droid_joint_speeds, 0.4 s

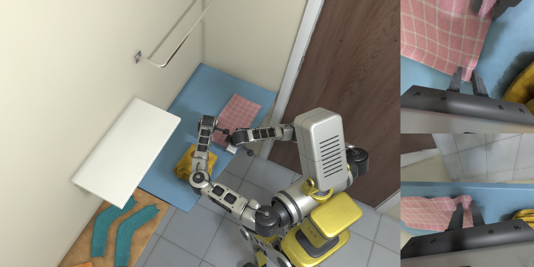R joints 63 -1 -70 82 40 -102 39, 477 59 18, 33 -5 -94, -48 85 -21, 19. L joints 78 25 -82 69 79 -76 -108, 582 115 17, 17 -16 -97, -47 85 -23, 23. Torso joints 326. Base. Camera -145 624 1554, 43 -27 -86, -53 -85 0

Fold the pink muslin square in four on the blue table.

[0.00, 0.02, -0.01, 0.01, -0.02, -0.01, -0.01, 0.92, 0.00, -0.04, 0.00, -0.05, -0.01, 0.01, 0.00, 0.90, 0.000, 0.000, 0.000, 0.000]
